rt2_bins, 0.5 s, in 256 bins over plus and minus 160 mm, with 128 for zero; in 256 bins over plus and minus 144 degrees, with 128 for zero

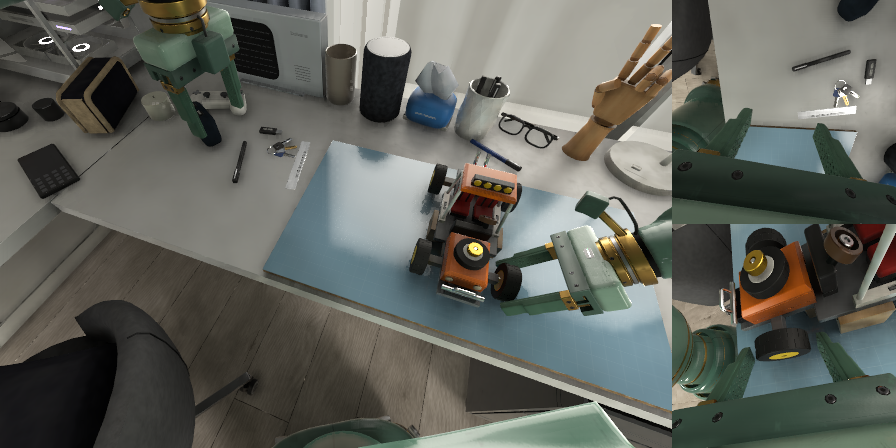R 334 -299 43, 15 68 -72, 85 -46 -26, 74. L 619 104 191, 0 0 -100, 78 -63 0, 74. Base. Head -9 56. Camera 211 -12 460, 55 -9 -83, -16 -99 0

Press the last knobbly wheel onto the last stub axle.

0 126 111 191 128 128 128 82 128 128 128 128 128 128 84 128 128 128 128 128
